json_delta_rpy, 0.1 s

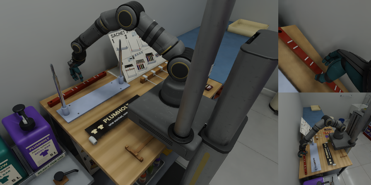R 571 166 69, -27 -2 -96, 96 9 -27, 40, tips 12 13 105, 17 65 105, 3 66 105. Base. Camera -190 549 628, 50 -60 -63, -74 -67 4

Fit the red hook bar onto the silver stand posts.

{"arm": {"position": {"x": 0.1, "y": 0.0, "z": -12.5}, "grip": 0.36}}
